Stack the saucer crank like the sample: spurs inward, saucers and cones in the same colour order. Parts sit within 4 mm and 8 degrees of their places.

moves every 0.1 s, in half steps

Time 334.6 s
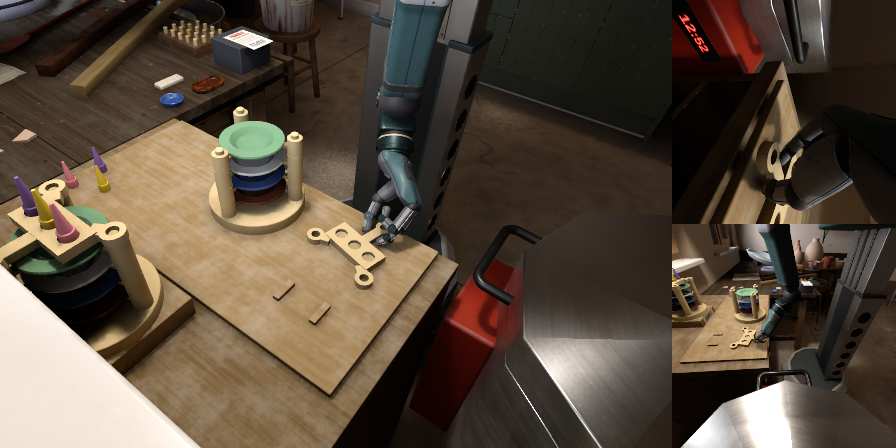C544 R523632387447575461559500419011t515528624i515565625m506543574e529505404

Rt500503500i500495500
Rt500504500i500495500
Ri500499500
Rt500501500i500497499
Rt500504499i501494498m500500497
hold
Rm500500497
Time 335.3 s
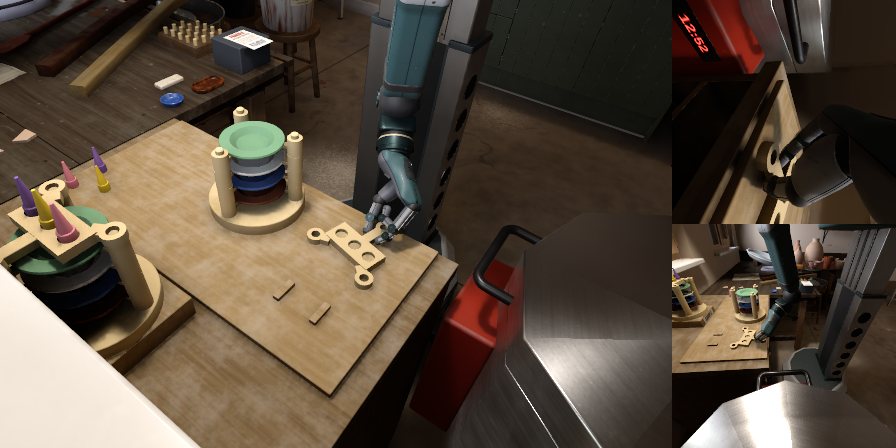C544 R523632386447575461559500419006t515531624i515561625m507544572e529505404

Rm500500497
Rm500500497
Rm500500497
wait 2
R500498497505504493500
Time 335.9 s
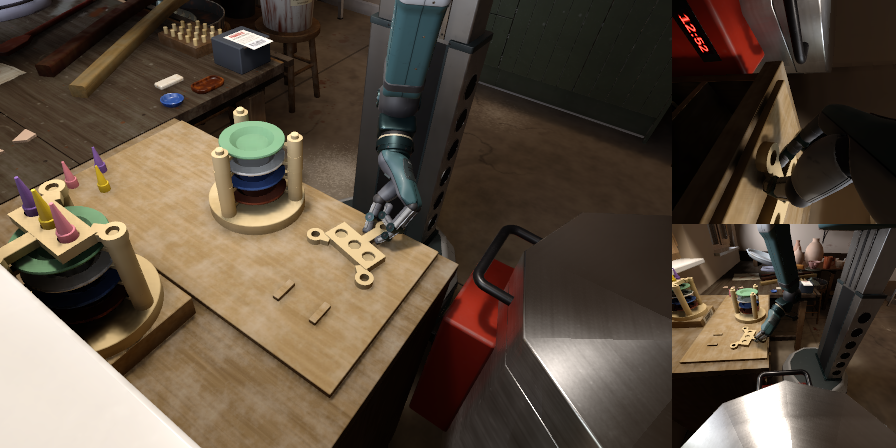C544 R523632387447576462559500419006t515531624i515561625m507544568e529505404

R500498494509510486500
R501498489513518478500
R501496486517524471500
R503496482518530468500t501505499i500497500
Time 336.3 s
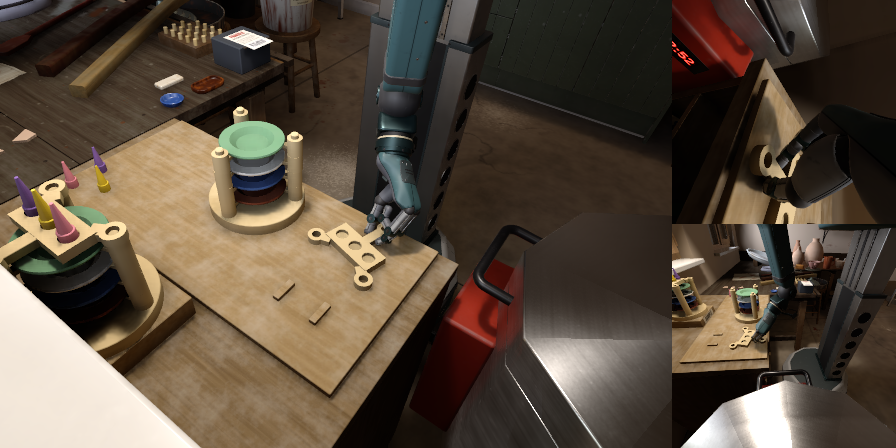C544 R524632385457587477546500411007t514530625i516559625m507544568e529499403

R503496482516534467500
R501498480513536467500
R498498480509538468500
R497498479508538469500t503507498
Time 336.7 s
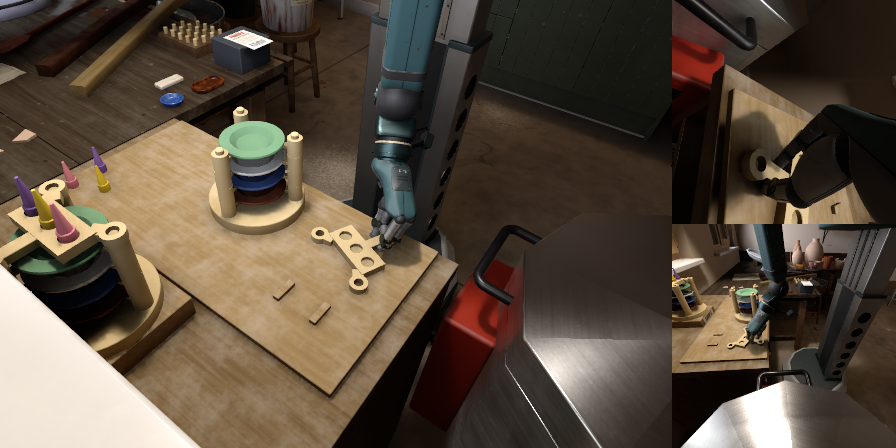C544 R525632381475597494521500402007t513529625i516558625m507544568e527493403

R497500481506540471500
R497500481503540470500m500500499
R494500481499540472500t504508498i500498499
R493500483497542473500
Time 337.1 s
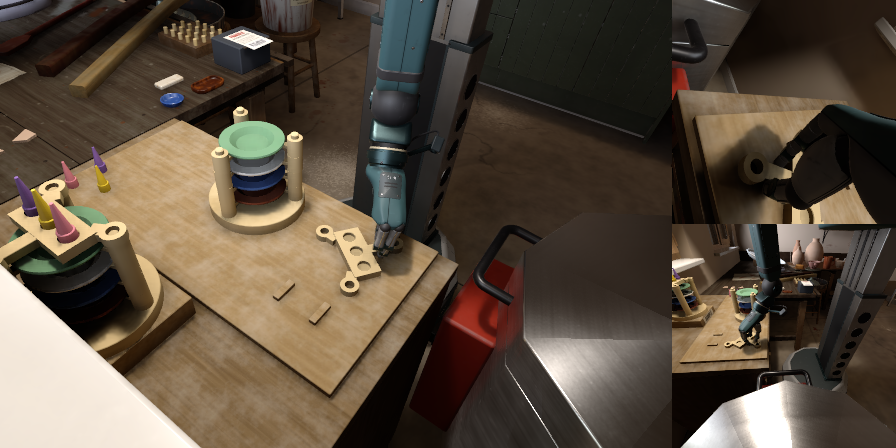C544 R525632378496600500492500400008t513529624i516559625m507544568e525491403

R490500485496542471500i500498499
R490500485495542473500i500497499
R488500487492540473500
R488500487490540474500
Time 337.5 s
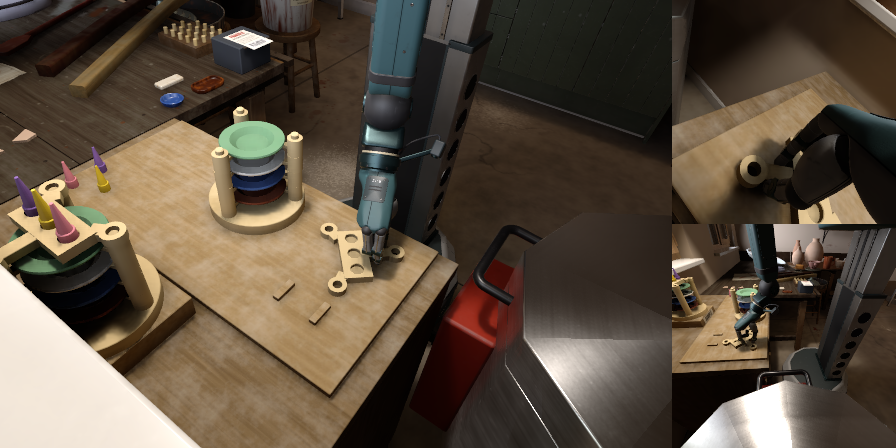C544 R524632374515599494463500407008t513529624i516560626m507544568e523492403

R488502489487540474500
R486502493485540474500
R486502493482538473500
R486504493480536475500
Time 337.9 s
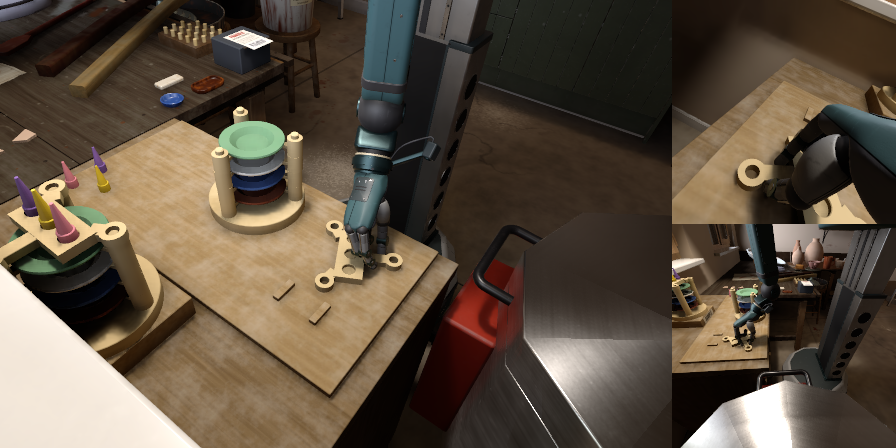C544 R522632372529593479441500419008t513529624i515561626m507544568e521496404

R486504496480534475500
R489504496483526481500
R492504499485518486500
hold
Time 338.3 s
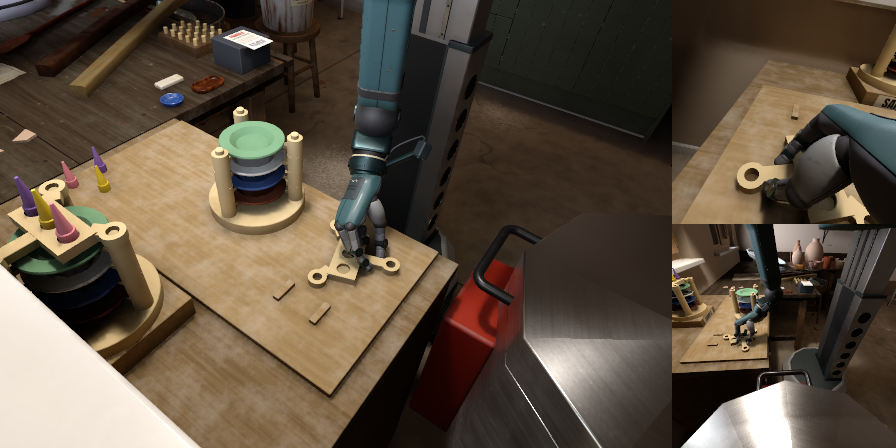C544 R521632371537584461426501432008t513529624i515561626m507544568e519501405

Rt505508499i501495499m500500499
hold
hold
Rt502504499i500497499
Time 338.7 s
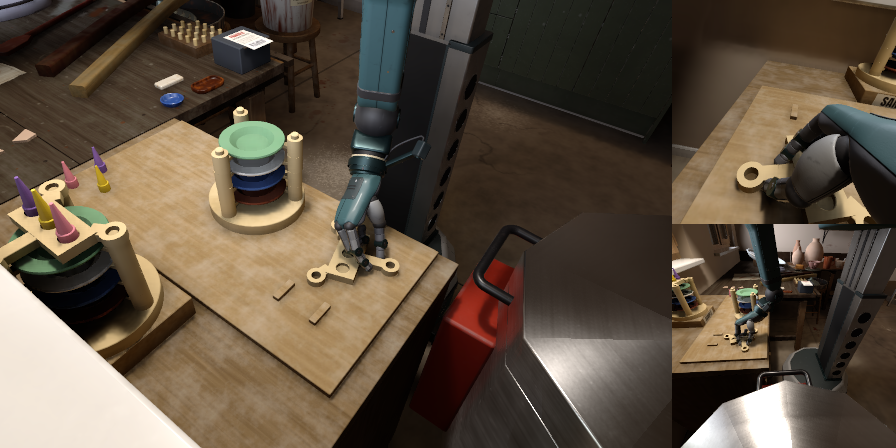C544 R521632371537584460426500433008t514530625i516561626m507544567e519501405

R499500499t499500500i499500500m500500501
R499500496507492507500t499497500i499502500
R499498496516482515500t500495500i499504500
R502498496524470524500t500493499i500509499m500500502
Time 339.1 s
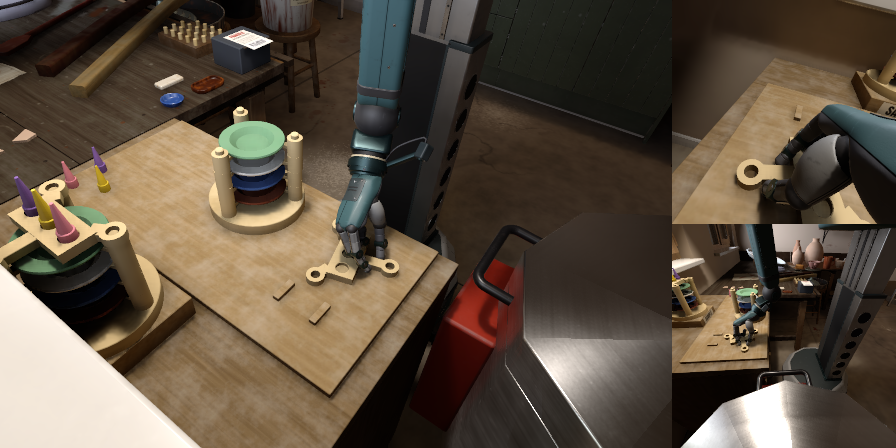C544 R521632370533589470432501427012t514527625i515564626m507544568e519499404

R503496495526460530500t500492499i500507499
R504496496525454534500t501496500m499501503
R504498496521452532500t501501500i500501500m499501503
R504498496515458526500m500500502
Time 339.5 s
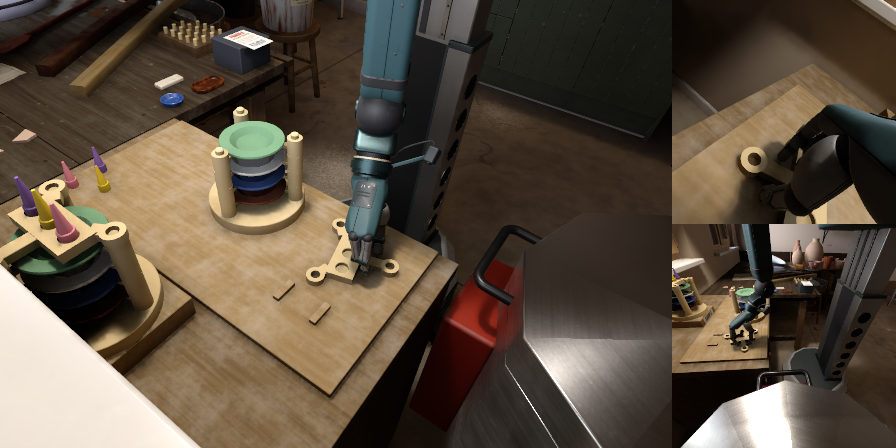C544 R521632370517598494459501409020t515522624i515570625m506544571e521492404

R504498499510468520500t501506500i500496500m500499504
R503498500505482512500t500505500i500495500
Ri500495500
Rt500503500i500495500
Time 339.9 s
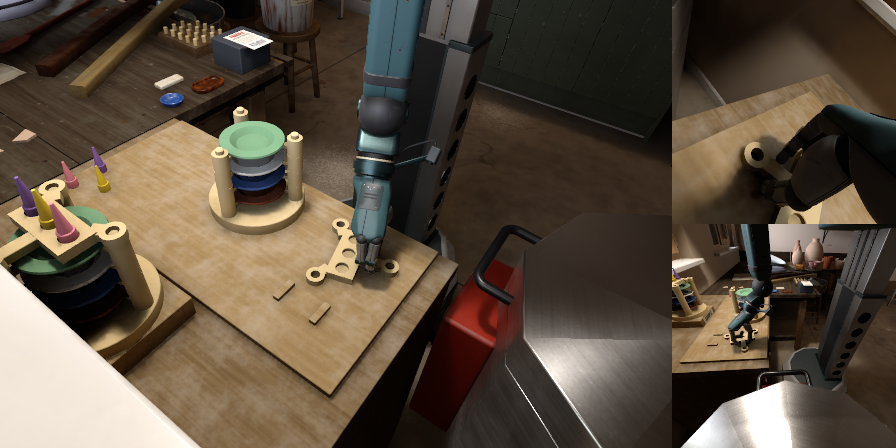C544 R521631371510600499470502405012t515528624i515566625m506543574e521491404

Rt500503500i500495500
Rt500503500i500495500
Rt500504500i500499500
R500500500
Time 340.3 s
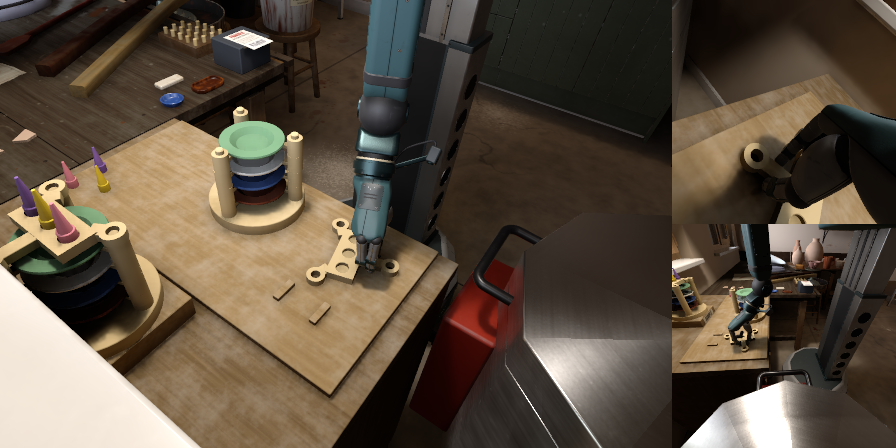C544 R521631370510600499470502405007t515531624i515563626m506543574e522491404

Rt500504500
Rt500501500i500496499
Rt500505499i501491498m500500498
Rt501510497i502486496m500500497
Rt501512496i502486496m500500497
Rt501513496m500500497
Ri502487496m500500497
Rm500500497
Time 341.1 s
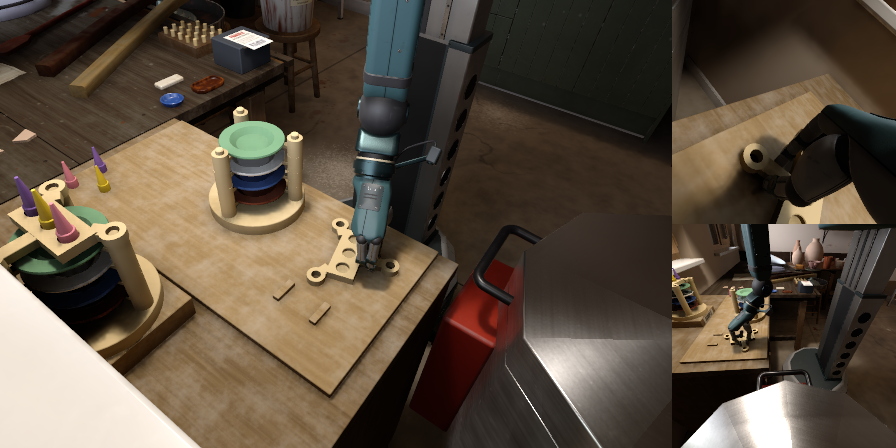C544 R521632370510600499470502405005t515532624i516560625m506544570e522491404

Rm500500497
hold
Rm500500497
R500500500500502500500
R499500499499506496500
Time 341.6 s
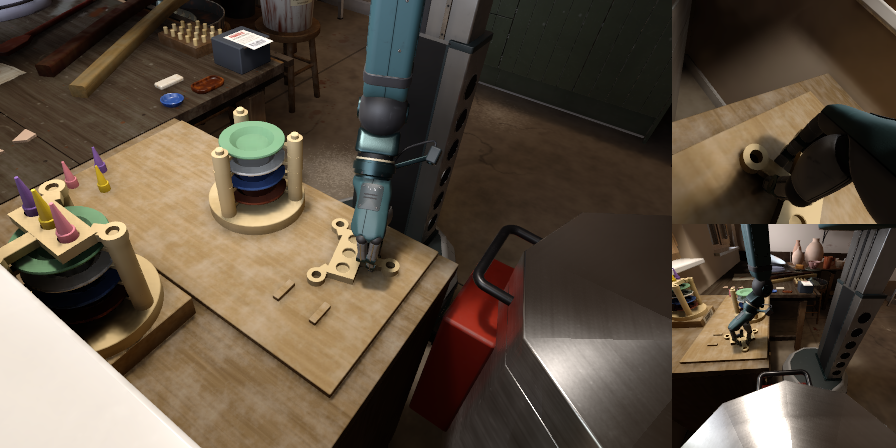C544 R521632370510599499469502405005t515532624i516560625m506544566e522491404

R496500498498512491500m500500497
R495502497497520487500
R493502495494526484500
R490502495491530481500t502513496m500501499
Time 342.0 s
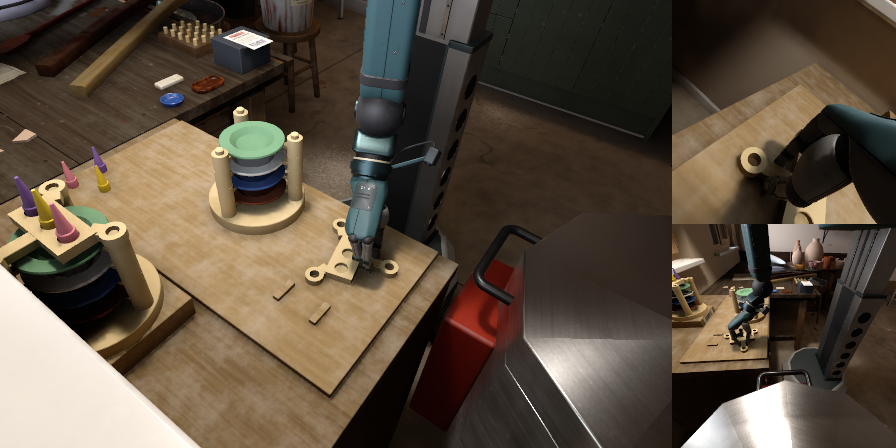C544 R520632370520598493455503411005t514532624i516559625m507544563e521492404

R489502494487532479500
R489502496486534478500
R487502498486532478500
R489502499484532479500
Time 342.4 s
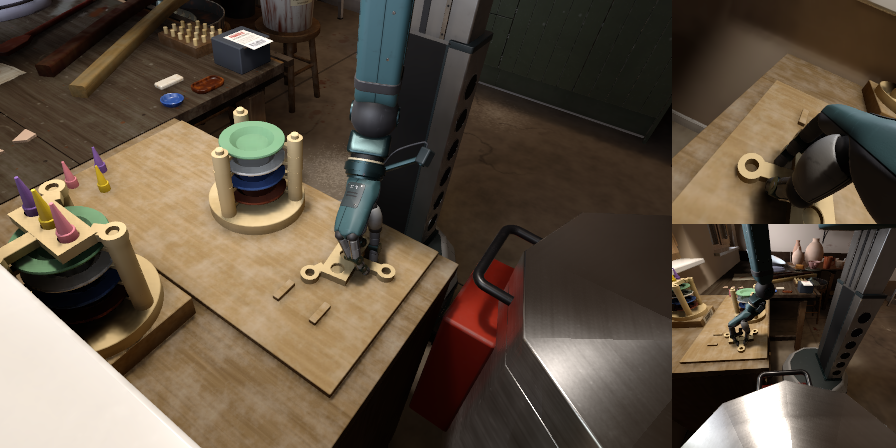C544 R519632368530593480438503422005t513532624i516559625m507545563e519495404

R489504499481530479500t506514496i502489496
R489504502480528480500
R491504502481524482500
R491504502484520485500
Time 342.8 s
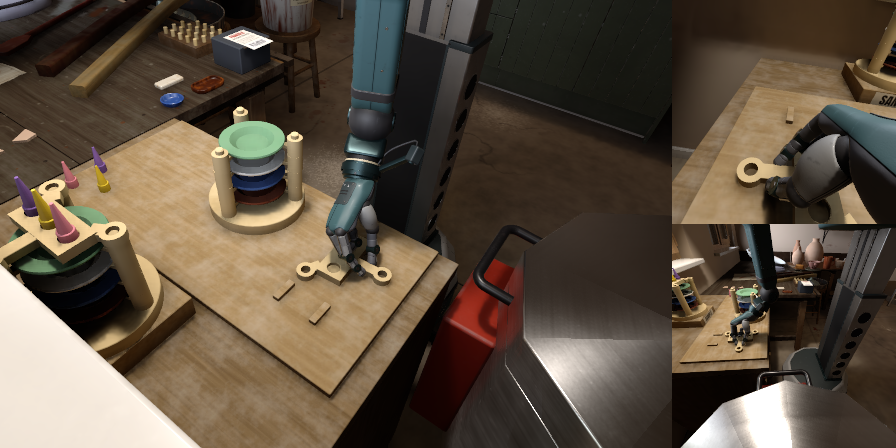C544 R517632368538583459423504437005t513532624i516560625m507545563e517500405

R494502502488514489500
R496502501493506495500
hold
hold
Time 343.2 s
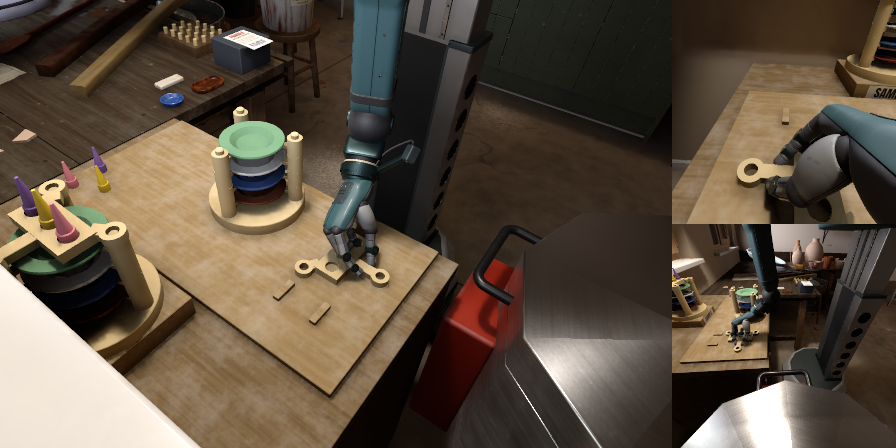C544 R517632367538580454420503440005t514533624i516560625m507545563e517503405

Rt507513496
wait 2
R499500501t503507498i500494498
Rt499500500i500499500
Rt500498500i500502500
Rt500496500i500504500
Rt501493500i500508499m500500502
Rt501492500i499508499m500499505
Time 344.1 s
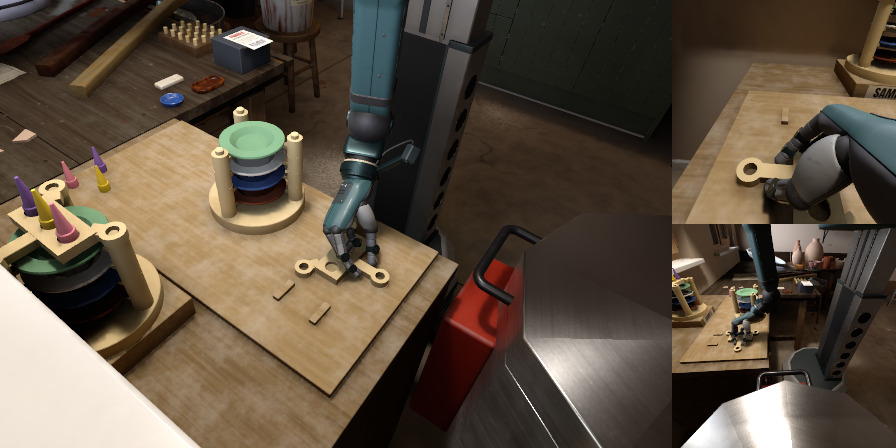C544 R517632368538580454420504440011t513529624i516565625m507545563e517503406

Rt501495501i499505500m500500506
Rt501499500i499501500m500500506
R500486500m500500506
R500462500501498501500t501501500m500500502
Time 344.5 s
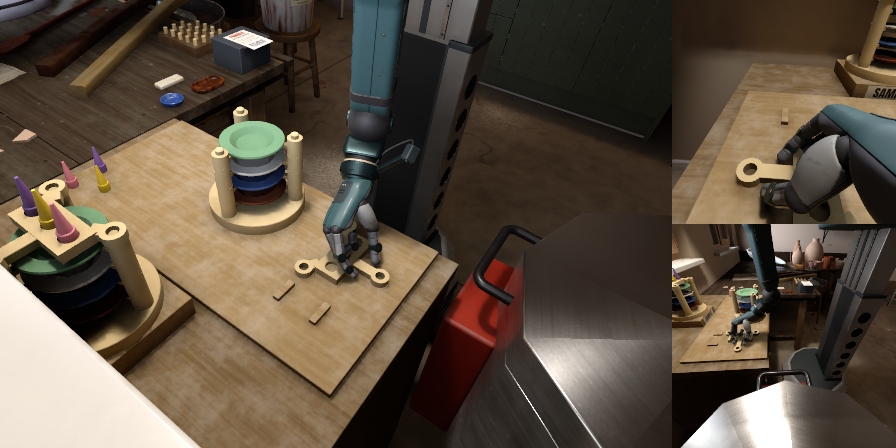C544 R517631368538580454420504440017t514524624i515569625m507544571e517502405

R497454497511490509500t501488500i500512500m500500502
R493468495526474523500t501482500i500518500m500500502
R490484495532460533500t500483500
R490494495532454536500t500490500
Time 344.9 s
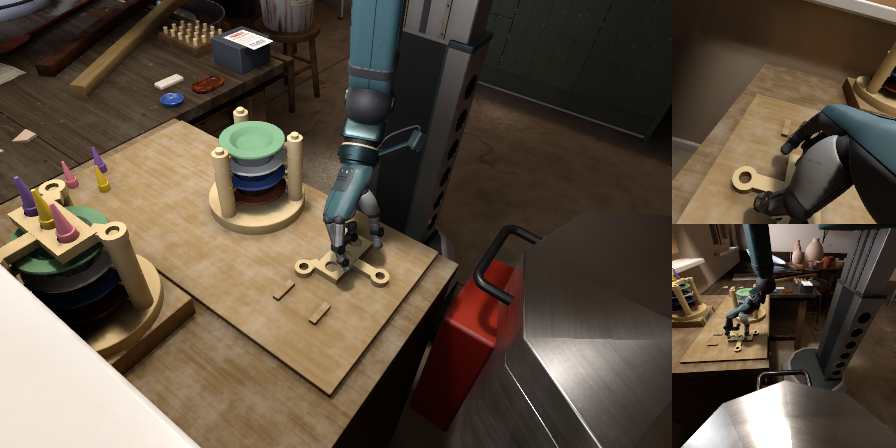C544 R515625368532591472431502428039t515510624i515584625m507544573e516489405

R493498495528452534500
R496496496522450534500
R496496498518448535500
R497498500513446536500
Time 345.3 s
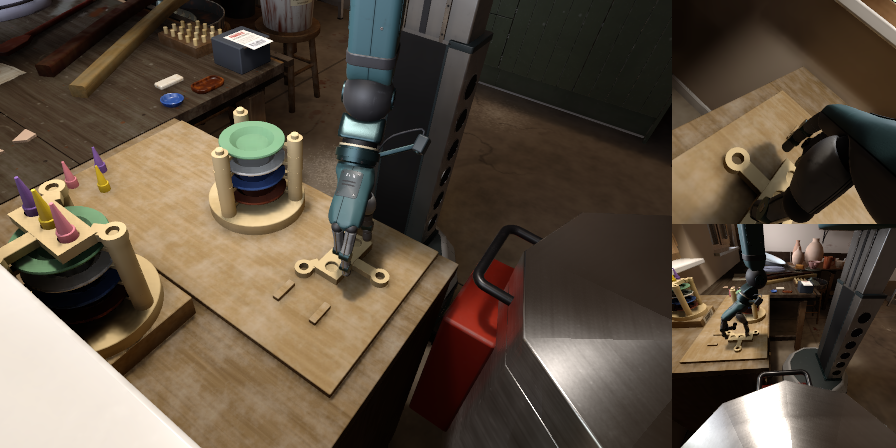C544 R513624368512599497461502408044t515506624i515587625m507544574e516484405

R497500500511446536500
R499500501506446537500
R497502503502446538500
R497502505500448540500
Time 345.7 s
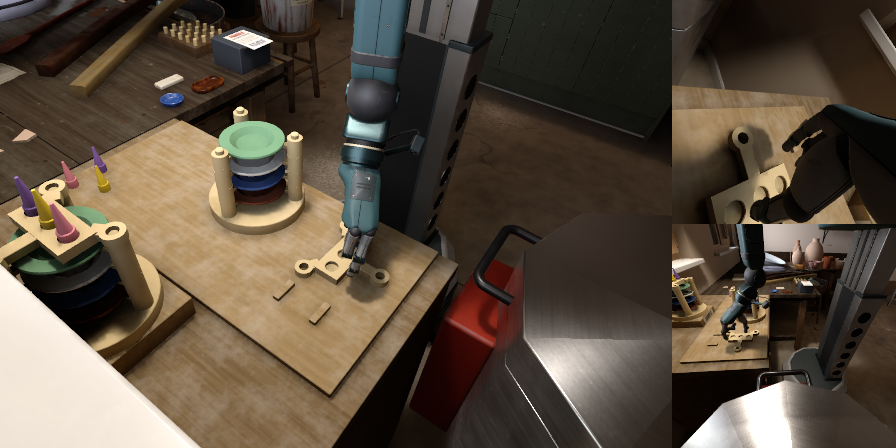C544 R511624368485599501499501400044t515506624i515587625m507544574e518484405

R495502507496450541500
R497502508492452542500
R495504510486454544500
R494506511482458546500
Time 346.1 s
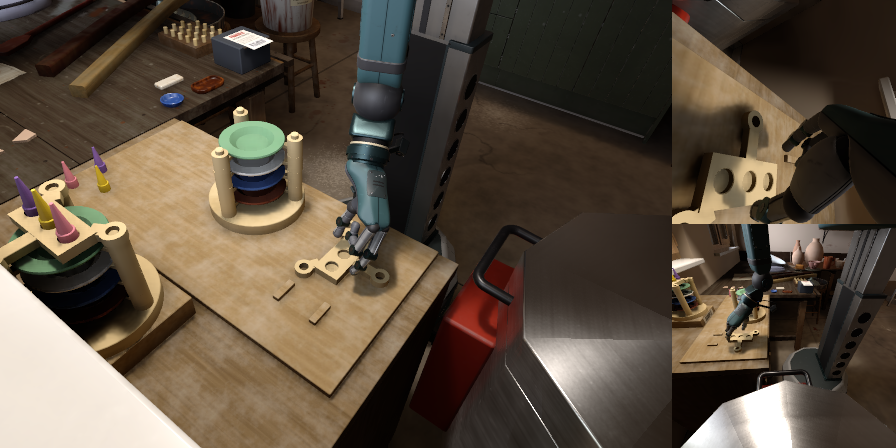C544 R509624369457589485534501406044t515506624i515587625m507544574e519487404

R492506512480464544500
R492504509481474536500
R494502505486484523500
hold
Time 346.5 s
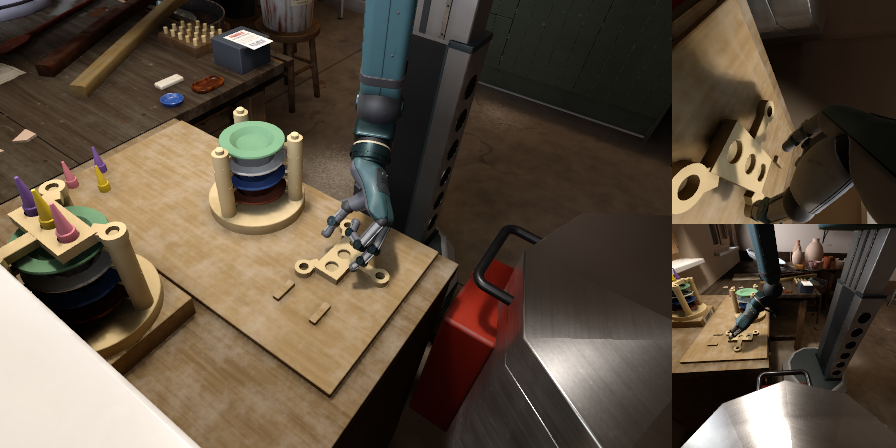C544 R508625370441573465552500414044t515506624i515587625m507544574e520496404

hold
hold
R500518500
R499534499
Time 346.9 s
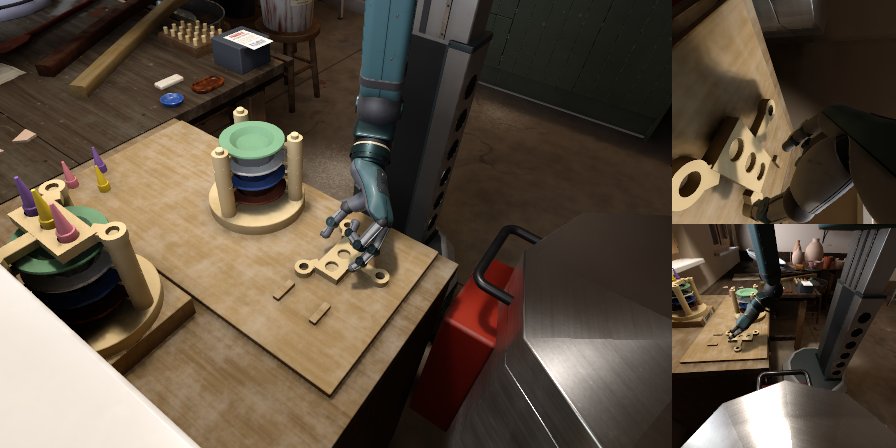C544 R507626370440572464552500415044t515506624i515587625m507544574e520497404

R499536499500500500500
R500528500
R501516501
hold
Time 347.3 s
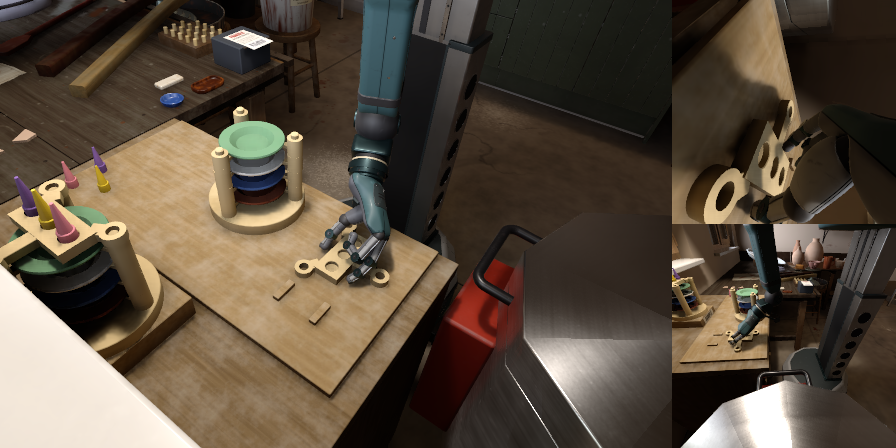C544 R507632370440572464552500415044t515506624i515587625m507544574e520503405

hold
Rt500505500i500494500
hold
Ri500494500
Rt500504500i500494500
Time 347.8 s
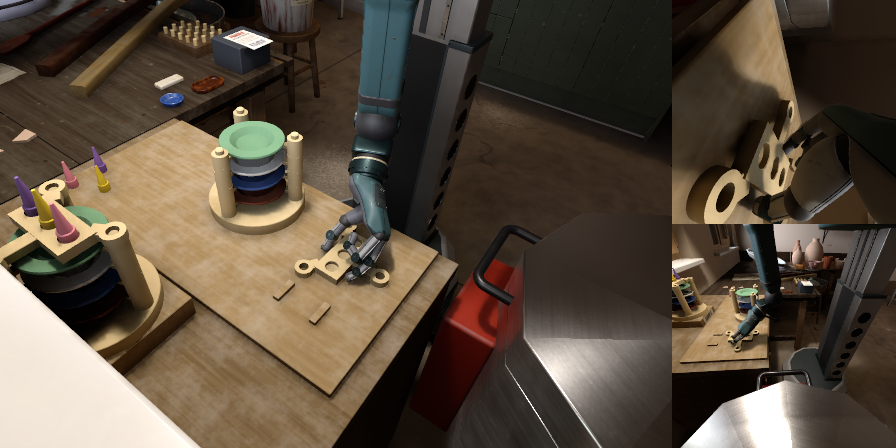C544 R507632370440572464552500415038t515510624i515582625m507544574e520503405

Rt500504500i500495500
Ri500495500
Rt500503500i500495500
Rt500504500i500501500
Rt500501500i500499500
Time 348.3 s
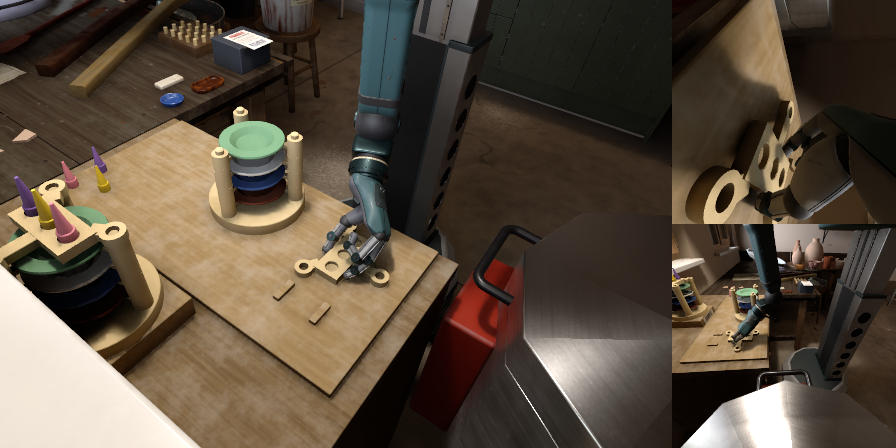C544 R507632370440572464552500415032t515514625i515578625m507544574e520503405

Rt501505499i501495499m500500499
Rt501510499i501488499m500500497
Rt501513498i501486498
Rm500500497
Rt501514498i501487498m500500497
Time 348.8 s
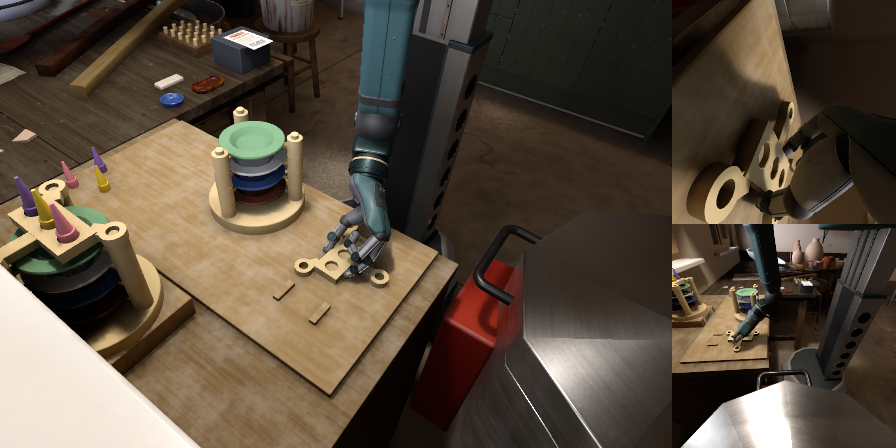C544 R507632370441572464552500415029t515515624i515575625m507544570e520503405

Rm500500497
Rm500500497
hold
Rm500500497
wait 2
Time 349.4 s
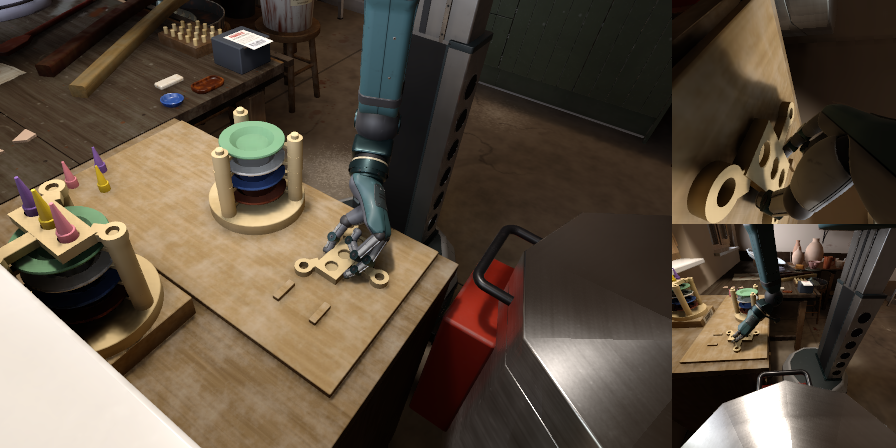C544 R507632370441572464552500415029t515516624i515575625m507544565e520503405

R499500501503504495500m500500497
R499498501506508489500
R500498503510512484500
R501498504511516479500
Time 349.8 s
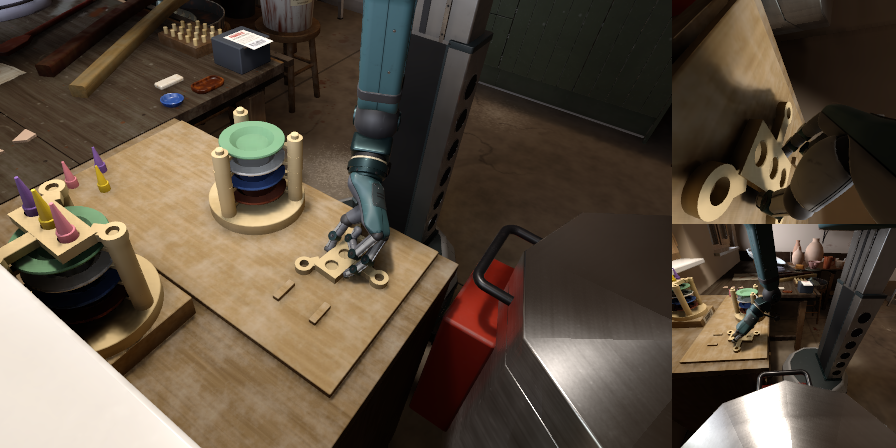C544 R508632371445579471546500411029t515516624i515575625m507544563e519501405

R500496506512522474500
R498496507513524472500
R498496507512526471500
R498496507510528472500
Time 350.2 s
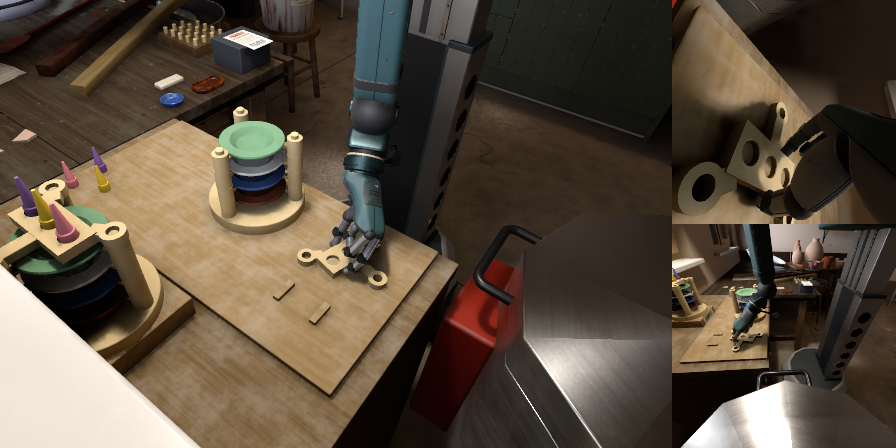C544 R508632373459590487530500405029t515516624i515575625m507544563e518495404

R498498507506528473500
R498498507504530475500
R498498507506528476500
R498498507504526478500
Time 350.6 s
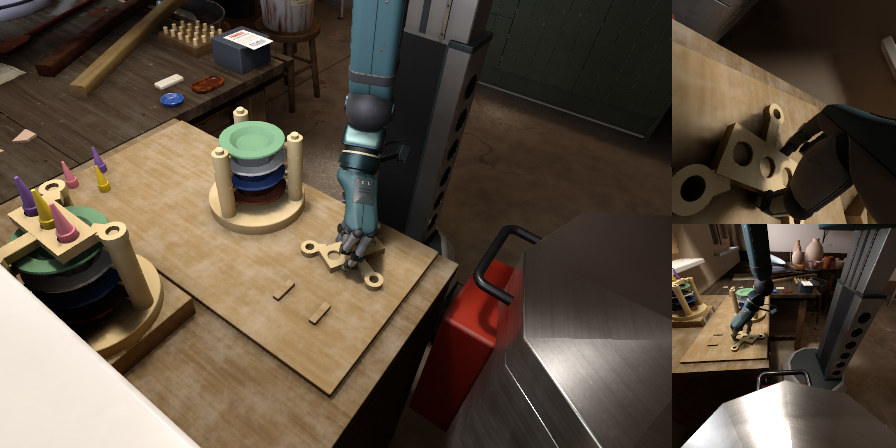C544 R509632374472596497512500401029t514516624i515575625m507544563e517492405

R497498505502522485500
R497500505501514489500
R497500503500508494500
hold
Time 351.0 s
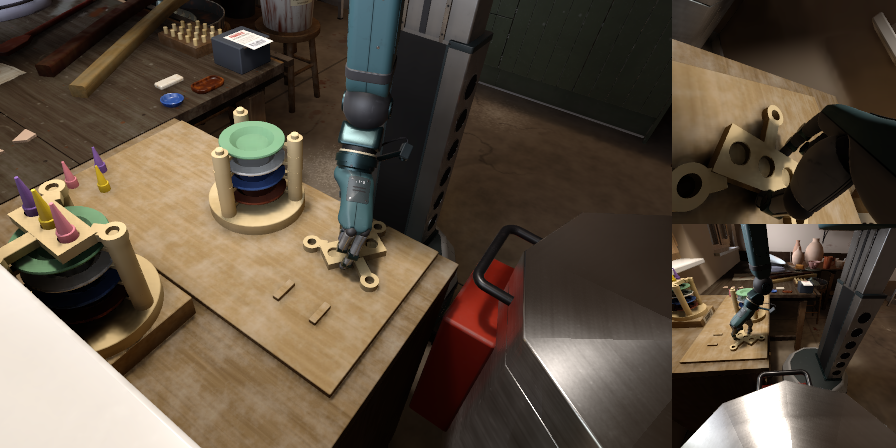C544 R509632375481598500500500400029t515516624i515575625m507544563e515491405

hold
hold
Rt501507499i501493499
Rt499500500i501500500
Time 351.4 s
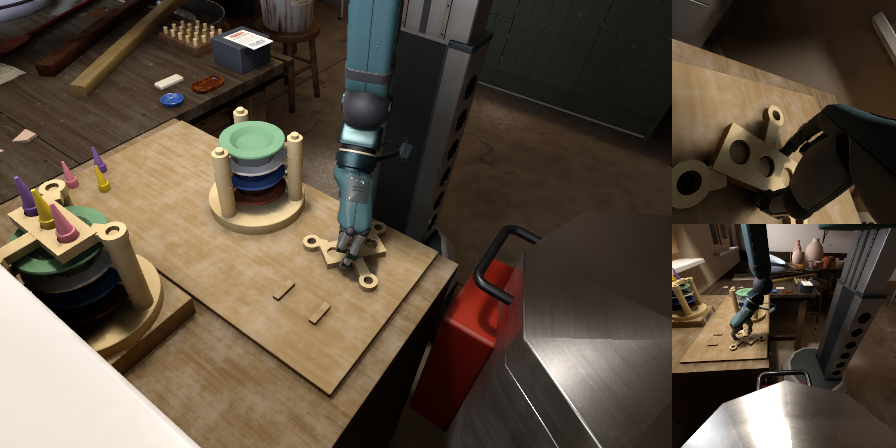C544 R509632375481598500500500400029t515516624i515575625m507544563e515491405

Rt500498500i500502500
Rt500496500i500504500
Rt500494500i500507500m500500503
Rm500499506
Rt500498500i500504500m500501507
